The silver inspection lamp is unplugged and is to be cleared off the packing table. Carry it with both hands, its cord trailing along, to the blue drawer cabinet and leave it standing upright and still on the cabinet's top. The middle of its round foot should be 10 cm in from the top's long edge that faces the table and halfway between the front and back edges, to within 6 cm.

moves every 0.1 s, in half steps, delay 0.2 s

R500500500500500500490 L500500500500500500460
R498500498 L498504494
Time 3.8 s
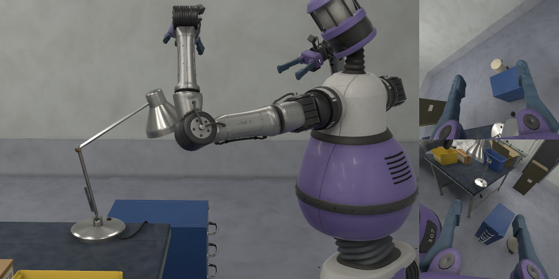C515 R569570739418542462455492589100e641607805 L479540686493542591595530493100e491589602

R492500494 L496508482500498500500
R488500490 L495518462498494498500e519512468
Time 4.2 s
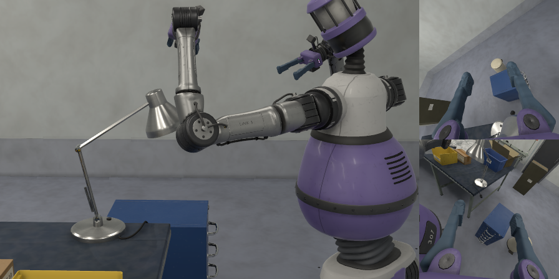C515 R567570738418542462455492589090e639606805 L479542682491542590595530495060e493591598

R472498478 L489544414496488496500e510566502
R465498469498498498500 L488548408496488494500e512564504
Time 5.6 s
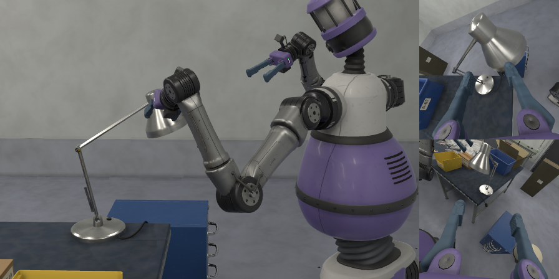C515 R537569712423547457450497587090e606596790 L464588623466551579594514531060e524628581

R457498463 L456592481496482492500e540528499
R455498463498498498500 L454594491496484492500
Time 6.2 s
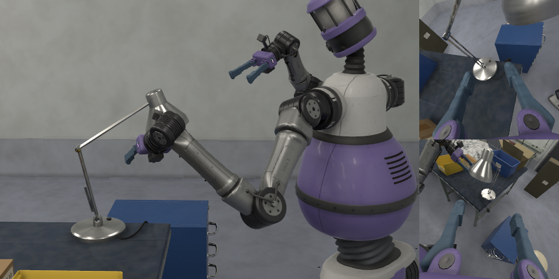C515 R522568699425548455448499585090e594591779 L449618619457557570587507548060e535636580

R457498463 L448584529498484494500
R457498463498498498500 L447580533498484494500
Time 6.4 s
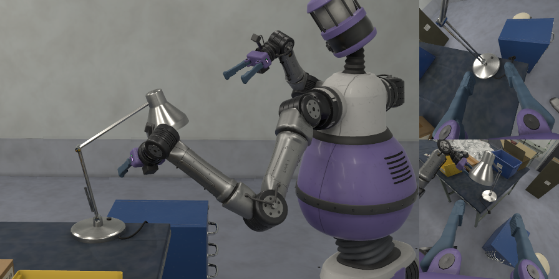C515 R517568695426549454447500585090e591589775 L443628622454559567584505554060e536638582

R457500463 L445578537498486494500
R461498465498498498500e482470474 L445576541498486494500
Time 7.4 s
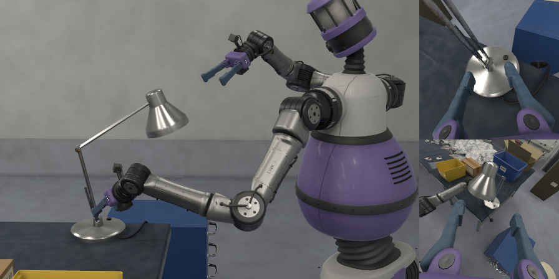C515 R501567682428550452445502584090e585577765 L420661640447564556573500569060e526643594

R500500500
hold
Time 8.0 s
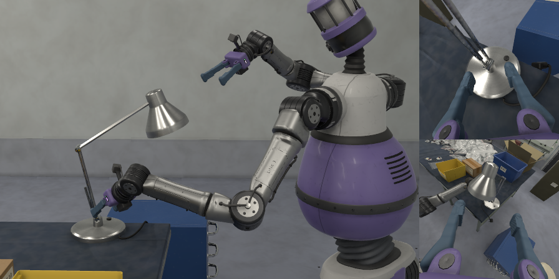C515 R501567682428550452445502584090e585577765 L419662641447564556573500569060e525643595

L474530526
L472532528
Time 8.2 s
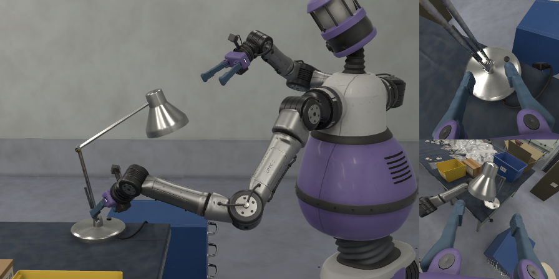C515 R501567682428550452445502584090e585577765 L417664642448565556573499569060e524643596

L474530528
L480524520
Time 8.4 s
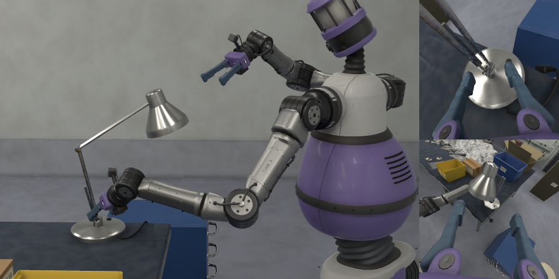C515 R501567682428550452445502584090e585577765 L414668645448565556573499569060e521643599

L488514512
L496506506
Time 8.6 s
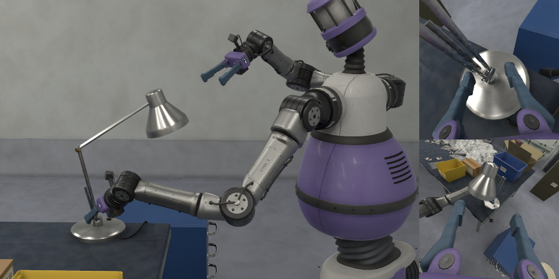C515 R501567682428550452445502584090e585576765 L411671648448564556573500569060e519643602

hold
hold
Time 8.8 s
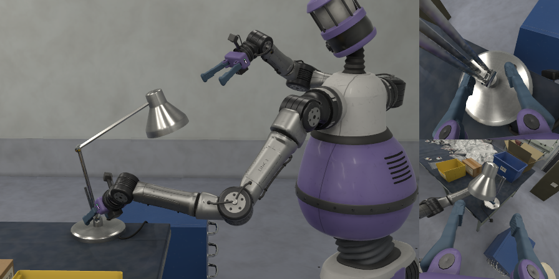C515 R501567682428550452445502584090e585576765 L411671648448564556573500569060e518643602

L500500500500502500460
L500500500500502500460
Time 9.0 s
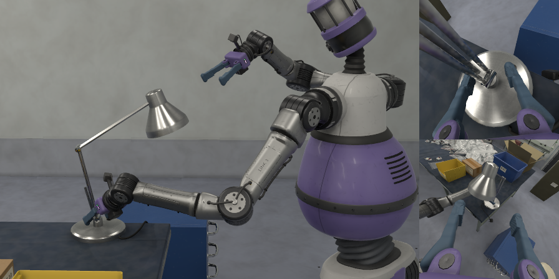C515 R501567682428550452445502584090e585577765 L411671648448564556573500569060e518643602

L500500500500500500460
L500500500500500500460
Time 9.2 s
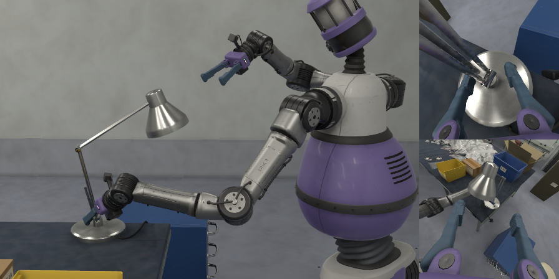C515 R501567682428550452445502584090e585577765 L411671648448564556573500568044e518643602

L500500500500500500490
L500500500500500500490
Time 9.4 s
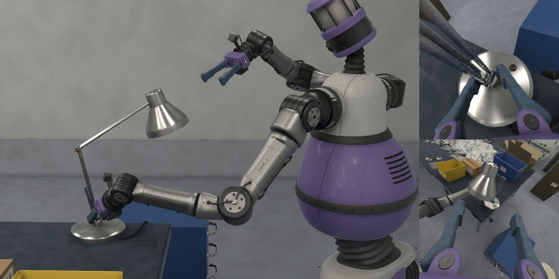C515 R501567682428550452445502584090e585577765 L411671648448564556573500568030e518643602

L500500500500500500490
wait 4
L506500500500498500500
L514500502500494500500
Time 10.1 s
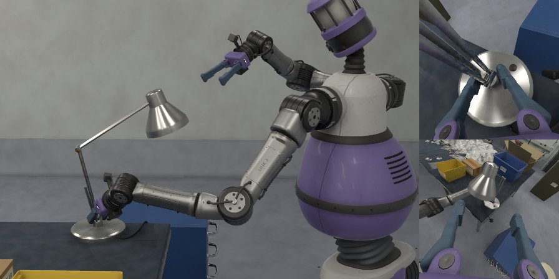C515 R501567682428550452445502584090e585577765 L411671648448564556573500568030e518643602

L528500504500490500500
L544500509502488498500e542526491
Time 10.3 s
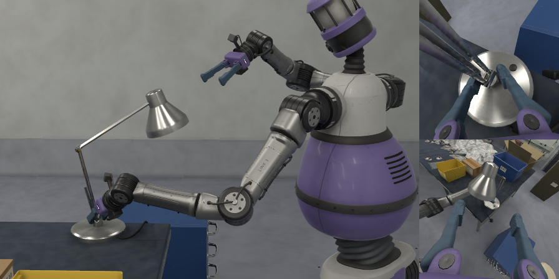C515 R501568682428550452445502584090e585577765 L412671648445564554571501570030e520643602

L560500511502484496500e554532491
L570500511502480496500e566534491
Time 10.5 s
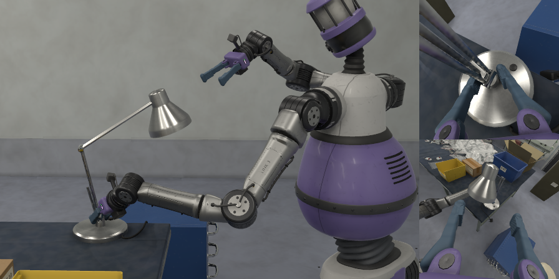C515 R501568682428550452445502584090e585577765 L417671649443564551567502574030e524646601

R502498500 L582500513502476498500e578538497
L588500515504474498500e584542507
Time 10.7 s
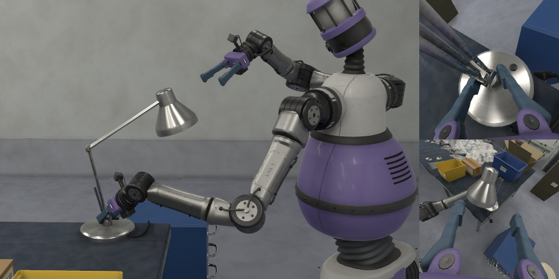C515 R501568682428550452445502584090e585577765 L424671649438565545560502580030e530649599

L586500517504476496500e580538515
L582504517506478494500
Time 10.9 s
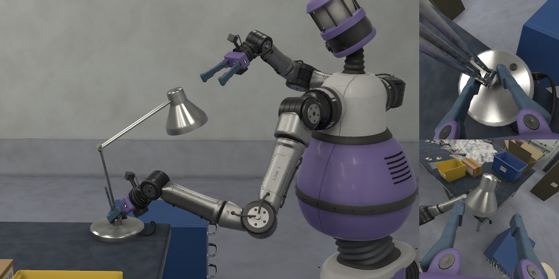C515 R501568682428550452445502584090e585577765 L432671650433563538552504585031e539654600

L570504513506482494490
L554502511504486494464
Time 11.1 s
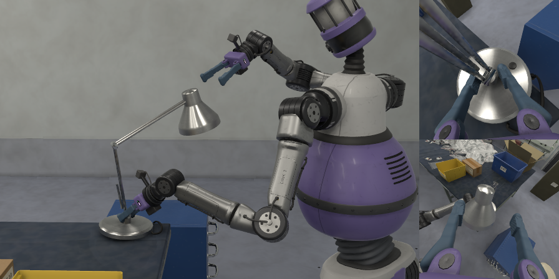C515 R501567682428550452445502584090e585576765 L437671651431563535546503589036e547657602

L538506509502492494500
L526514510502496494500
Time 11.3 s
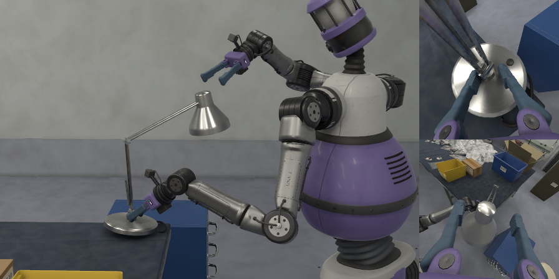C515 R501567682428550452445502584090e585576765 L442669651429563531541502591036e552659604

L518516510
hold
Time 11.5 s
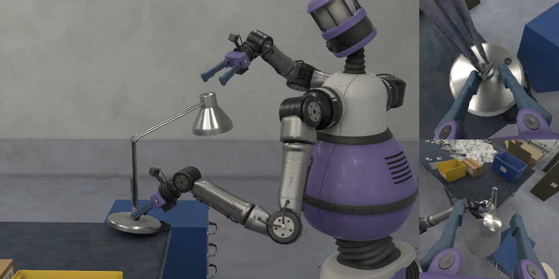C515 R501567682428550452445502584090e585577765 L444669651428563529539502592038e554660605

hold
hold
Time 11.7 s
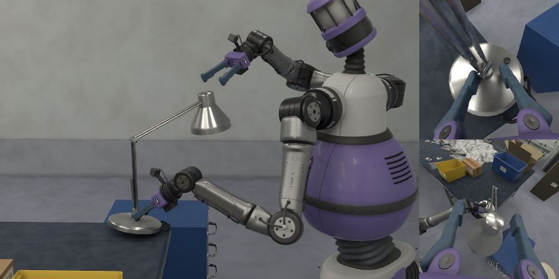C515 R501567682428550452445502584090e585577765 L445670651428563529539502592043e554660605

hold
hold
